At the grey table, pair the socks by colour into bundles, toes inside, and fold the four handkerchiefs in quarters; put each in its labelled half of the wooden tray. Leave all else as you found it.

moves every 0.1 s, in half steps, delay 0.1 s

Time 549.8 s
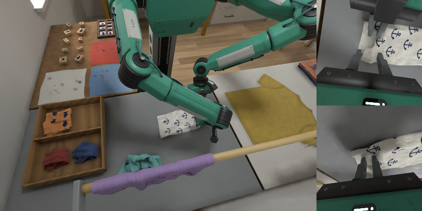C558 R562678338490590542403500477014e486588338 L561668351509591459403499477040e629563374

hold
hold
R501502498
R503502495
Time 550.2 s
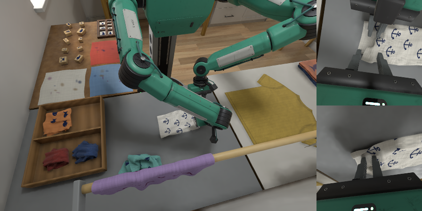C558 R562679338490590542403500477014e486588338 L561668352509591459403499477040e629563374

R505502493
R505502493
R505502493
R505502493
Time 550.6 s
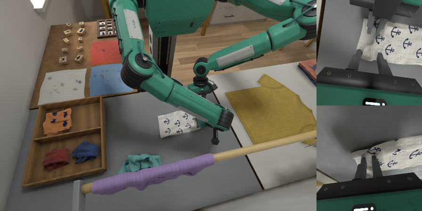C558 R564679336490590542403500477014e488589339 L561668352509591459403500477040e629563374

R505502493
R505502493
R505502493
R505502493
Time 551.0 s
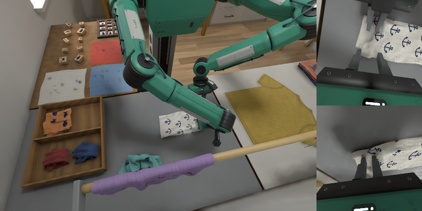C558 R565679335490590542403500477014e489590339 L561668352509591459403499477040e629563374

R505502493
R505500493
R505500493
R505502493
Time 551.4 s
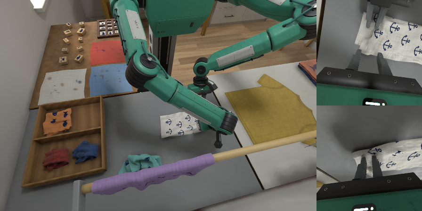C558 R566679333490590542403500477014e491590340 L561668351509591459403499477040e629563374

hold
R500500500
hold
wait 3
R501488503500500500508
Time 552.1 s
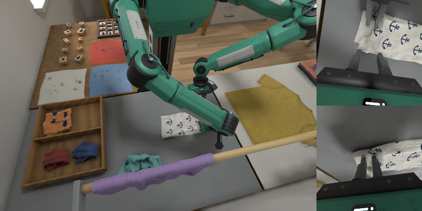C558 R567679332490590542403500477014e492590340 L561668352509591459403499477040e629563374

R502474501500500500516
R502468501
R501468503500500500508
R501468503
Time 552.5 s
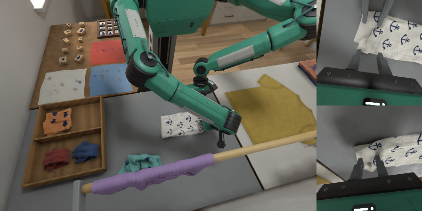C558 R567674332490590542403500477038e492588340 L561668351509591459403499477040e629563374

R501468503
hold
R499492502
hold
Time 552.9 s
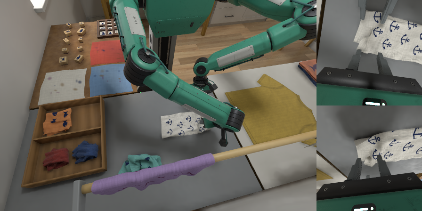C558 R567669332490590542403500477038e490585339 L561668351509591459403499477040e629563374

R499498502
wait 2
R497498508506500502488 L522500496495498497485
R494496513515500503481 L544500489489498495477e531510514
R495496514519500504500 L549502485486498493500e536514515
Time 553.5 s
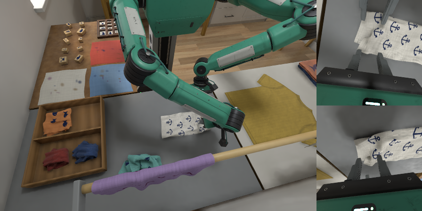C558 R567669332489589544403500477033e491585339 L563668351511590458403500476040e630563374

R496500517518500505496 L542504485486498493495e531528514
R495508518517500504500 L535510481486496493500
R496516519515500503500 L531518480487496491500
R496522517511500502500 L520524485490498493500
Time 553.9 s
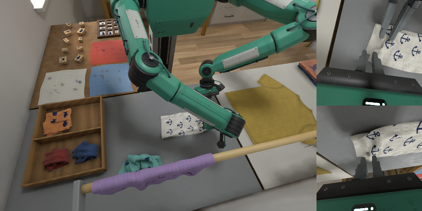C558 R566669335487583554403499477015e493590340 L572670348515585450403502474014e637567377

R496526512506500502500 L511526491493498495500
R497524508 L502524497
R499520504 L499520502
R498518503 L498516503
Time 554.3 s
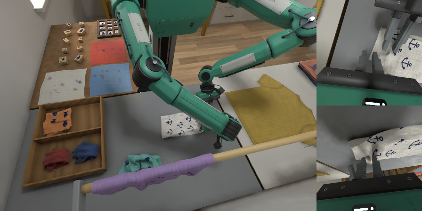C558 R566675338485578560403499477015e496595342 L576676344520581445404505472014e636572377

R498516503 L499512502
L499506502
R497500501500500500497
hold
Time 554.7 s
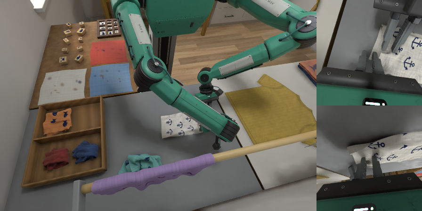C558 R566678338485579560403500477015e497597343 L576678345520581445404505472014e635574376

R499500502500500500493
hold
R497500501498500499509
hold
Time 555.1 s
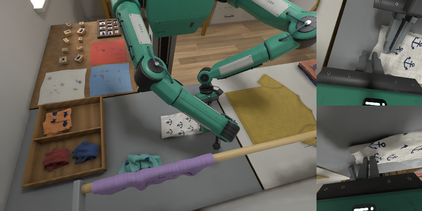C558 R566678338485578560403500477005e497598343 L576678345520581445404505472014e635574376

hold
hold
R499500497
R502500494
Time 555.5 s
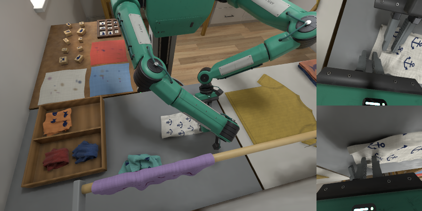C558 R566678338486579560403500477013e497597343 L576678345520581445404505472014e635574376

R503500492
R504500491
R504500491
R503500492
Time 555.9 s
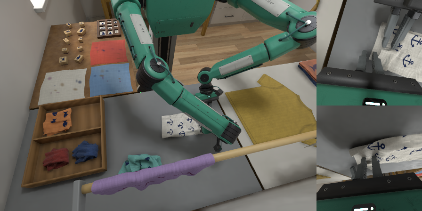C558 R567678336486579560403500477013e499598344 L576678345520581445404505472014e635574376

R501500491
R501500491
R502500489
R504500491
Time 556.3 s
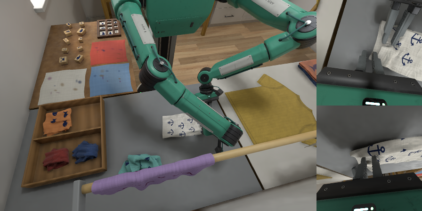C558 R568678334486579560403500477014e501599345 L576678345520581445404505472014e635574376

R503500492
R503500492
R503500492
R502500489
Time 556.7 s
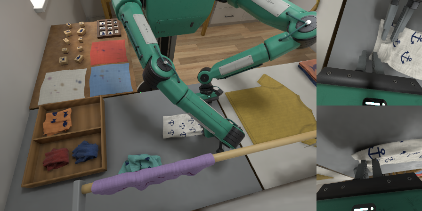C558 R569678332486578560403500477014e505599347 L576678345520581445404505472014e635574376

R502500489
R503500492
R503500492
R501500491
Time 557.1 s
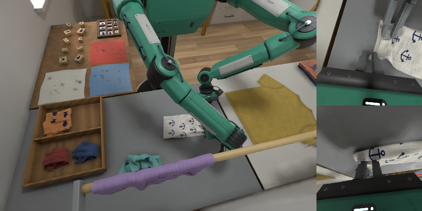C558 R570678329486578560403500477014e508600349 L576678345520581445404505472014e635574376

R501500491
R503500492
R503500492
R503498492
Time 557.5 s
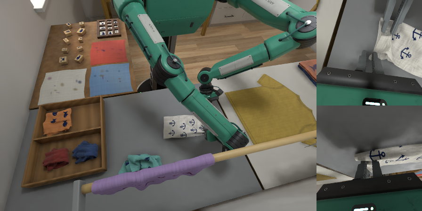C558 R571678327486578560403500477013e513601352 L576678345520581445404505472014e635574376

hold
hold
L499504502
hold
R496498502497500501508
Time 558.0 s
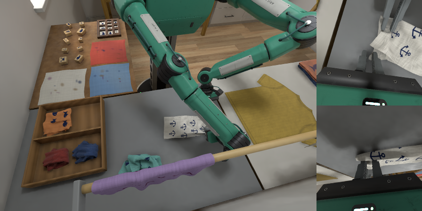C558 R572678326486579560403500477014e518603355 L576678345520581445404505472014e635574376

R496486502493500500500
R496474502488500496513
R494466501486500495500
R496464502486500495508e459454467
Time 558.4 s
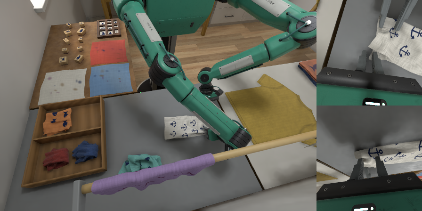C558 R572676326486582556403499477029e510598349 L576678345520581445404505472014e635574376

R499466502485500497500
R499470502488500496500
R497480501492500497500
hold
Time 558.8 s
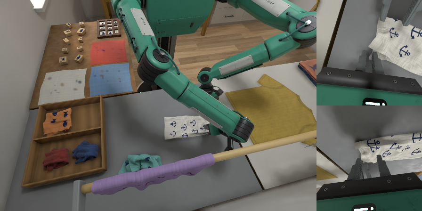C558 R572668326488588546403500476037e501588343 L576678345520581445404505472014e635575376

hold
hold
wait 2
R497500501
hold
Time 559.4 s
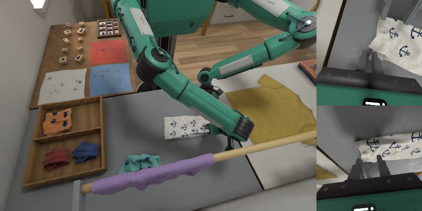C558 R572668326489588546403500476037e500587342 L576678345520581445404505472014e635574376

hold
hold
L503504502e505508503
L508504503e518514510
L511504502e523520513
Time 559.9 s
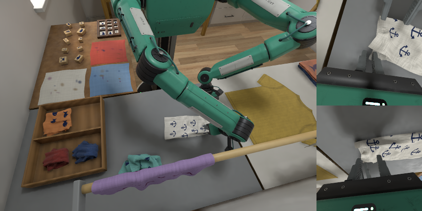C558 R571668326489588546403500476037e500587342 L576678345520581445404505472014e636575377

L511504502e523518513
L512504501
L511504502
L512504504
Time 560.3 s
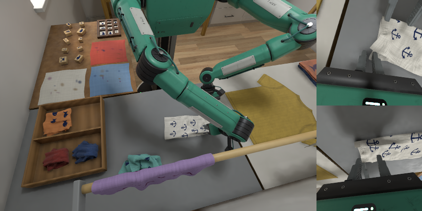C558 R571668325489588546403500476037e500587342 L578678345520581445404505473014e640577379

L512504504
L511504502
L511504502
L511502502
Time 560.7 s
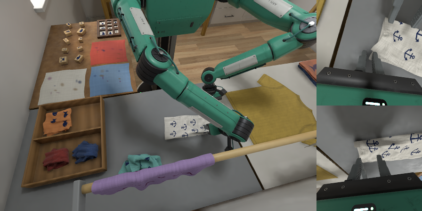C558 R571668326489588546403500476037e500587342 L580678345520581445404505472015e642577380

L511502502
hold
hold
hold
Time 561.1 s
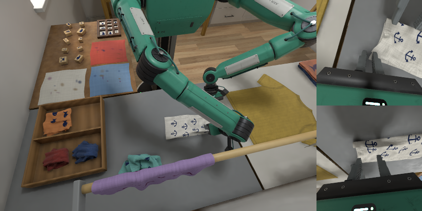C558 R571668325489588546403500476037e500587342 L582678345520581445404505472014e643577381

R503498502498500499500 L497490501506500502500
R511498502496500499500 L494478498509502504504e519486511
R512498504496500499500e513502506 L492470494510504507500e521484515
R512498504496500499500 L492470497512504508500
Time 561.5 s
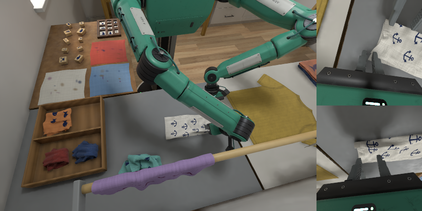C558 R573668325489589545403500476037e501587343 L582676344518583448404504473018e645575382

R512498504496500499500 L491468496512504508500
R509498504496500499500 L489470495510502507500
R505498503 L494482498
R501498503498500499500 L497494501502500501500
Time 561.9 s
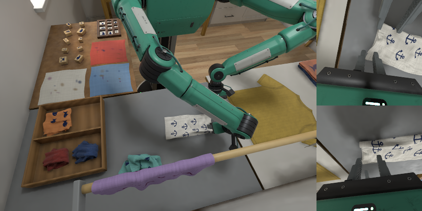C558 R576668326489590542403499476037e503586343 L580670343511588454403500476018e648569384

hold
hold
R491514492500516500500 L483512503503512502517
R485528483499530502500 L472524505508520506519
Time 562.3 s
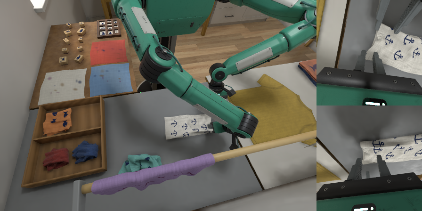C558 R576668326489591541403499476037e503586343 L580669343511589455403500476018e648568385

R486530485499524502500 L475526505507516505500
R491524492499512502500 L486522503503510502500
R496520499 L493518503
R498518503 L498516503e505526503
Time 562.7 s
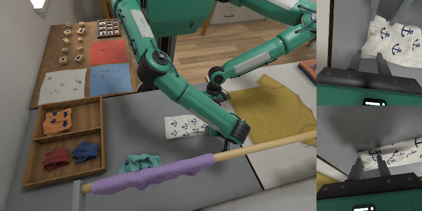C558 R574674323495591542400498492037e501590343 L575674344503591458401497487037e647571384

R499514502 L498514503e512532508
R499512502 L499512502e505532506
R498510503 L500510500
R498508503 L500508500
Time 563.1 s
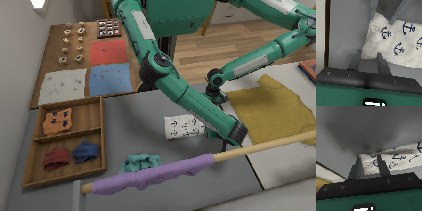C558 R574678323495591542400498493037e502593344 L575678344503591458401497488037e648577385

hold
hold
hold
hold
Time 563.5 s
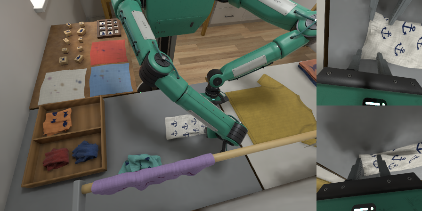C558 R574679323495591542400498493037e502593344 L575679344503591458401498488037e648578385

R496506502500500500497 L497504501500500500496
R493506503500500500492 L494504501500500500492
R492506502 L494504501
R491506503501500503497 L494504501502500501497
R489506502 L493504500
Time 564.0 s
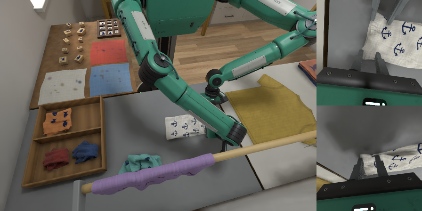C558 R574679323496591542400499493030e501593344 L575679344503591458401498488030e647578384

R489506502499500502495 L492504502499500502495
R489506502 L492504502
R491506503501500503496 L493504503502500501496
R491506503 L493504503
